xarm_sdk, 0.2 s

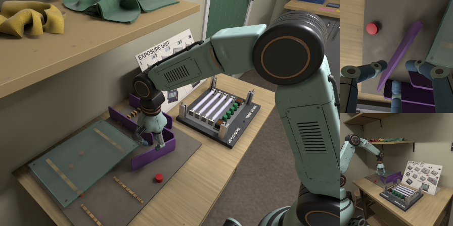R 458 40 108, 0 0 -100, 94 -33 0, 37, tips 0 -27 146, 23 13 146, -23 14 146. Base. Camera 116 413 690, 44 -61 -66, -80 -60 2
arm.set_servo_cartesian([458.4, 40.3, 107.8, -179.9, 0.0, 70.5])
arm.set_gripper_position(222)
arm.move_thumb(0.0, -26.7, 146.2)
arm.move_index(23.1, 13.0, 146.0)
arm.move_middle(-22.9, 13.6, 146.4)
base.move(0.0, 0.0, 0.0)

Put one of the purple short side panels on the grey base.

arm.set_servo_cartesian([458.4, 40.3, 94.8, -179.9, 0.0, 70.5])
arm.set_gripper_position(173)
arm.move_thumb(0.0, -22.6, 146.2)
arm.move_index(20.1, 11.0, 146.0)
arm.move_middle(-18.9, 10.6, 146.4)
base.move(-0.1, 0.0, 0.0)
